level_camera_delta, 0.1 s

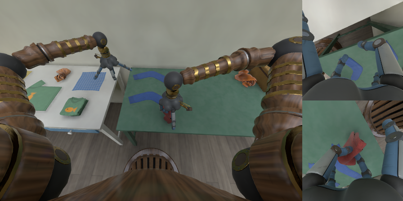R 124 597 315, 10 99 1, -99 10 -10, 10, tips 0 -12 179, 116 0 177, 1 17 179, -116 0 177. L -308 584 640, 0 100 0, -34 0 94, 51, tips 0 35 179, 146 0 157, 0 -35 179, -146 0 158. Base. Head 0 56. Camera 1548, 0 83 55, 100 0 0

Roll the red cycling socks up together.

R532499497500502499490t500509495i500500499m499486493r500500500 L500500500500500500501t500501500i500500500m500500499r500500500 B500500500
